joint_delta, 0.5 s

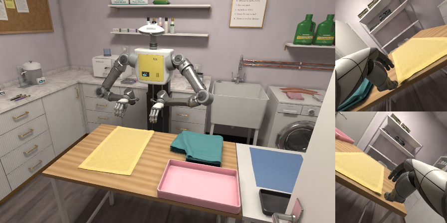R joints 7 41 -70 131 -51 -79 83, 442 -137 82, 57 0 -82, 82 0 57, 43, tips 14 21 134, 25 80 135, 6 81 135, -11 81 131. L joints 43 47 -104 134 -31 -101 109, 449 126 74, 46 0 -89, -89 0 -46, 42, tips 14 -21 134, 25 -80 135, 7 -80 135, -11 -81 131. Torso joints 753. Base. Camera 1722 556 730, -89 -23 -40, -25 97 2

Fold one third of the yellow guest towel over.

R499494500465475521526516t499492500i500508500m500508500r500508500 L491490485464453502516517t499508500i500492500m500492500r500492500 B500500500
